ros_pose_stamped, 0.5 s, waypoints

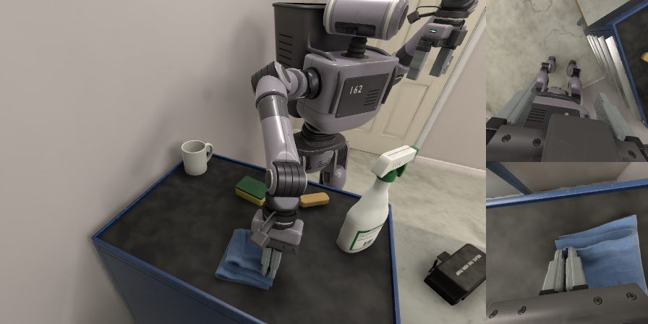R 527 -613 988, 20 -17 -97, -71 -70 -2, 7. L 340 -24 1295, 0 0 -100, 0 -100 0, 94. Camera 758 -800 1467, -73 36 -58, 42 91 3
right_pose: {position: {x: 0.5274, y: -0.6128, z: 0.9881}, orientation: {x: 0.915, y: -0.382, z: 0.125, w: 0.043}}
right_gripper: {position: 0.0069}
left_pose: {position: {x: 0.3402, y: -0.0238, z: 1.2947}, orientation: {x: 1.000, y: 0.000, z: 0.000, w: 0.000}}
left_gripper: {position: 0.0940}

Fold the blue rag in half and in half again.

right_pose: {position: {x: 0.5261, y: -0.6149, z: 0.9876}, orientation: {x: 0.915, y: -0.382, z: 0.123, w: 0.045}}
right_gripper: {position: 0.0020}
left_pose: {position: {x: 0.3405, y: -0.0240, z: 1.2947}, orientation: {x: 1.000, y: 0.000, z: 0.000, w: 0.000}}
